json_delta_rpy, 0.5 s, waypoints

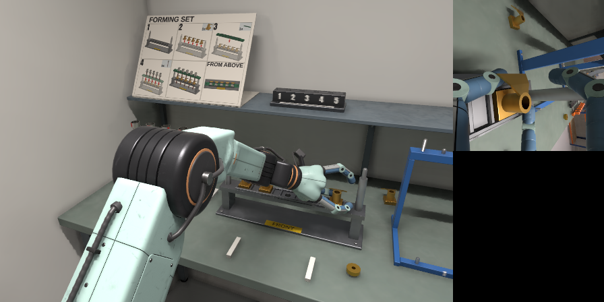R 692 -206 119, 53 -73 -42, -53 -68 51, 56, tips 0 -36 146, 31 18 147, -31 18 147. Base. Camera -32 -214 558, 83 37 -42, 40 -92 -3

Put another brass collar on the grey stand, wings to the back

{"arm": {"position": {"x": -19.7, "y": 24.5, "z": 6.4}, "rotation": {"roll": 0.4, "pitch": 0.3, "yaw": 0.0}, "grip": 0.40, "thumb": {"thumb_x": 0.0, "thumb_y": 0.3, "thumb_z": 0.0}, "index": {"index_x": 0.1, "index_y": 0.2, "index_z": 0.1}, "middle": {"middle_x": -0.1, "middle_y": 0.2, "middle_z": -0.1}}, "base": {"forward": -0.2, "left": 0.0, "turn_left": 0.0}}
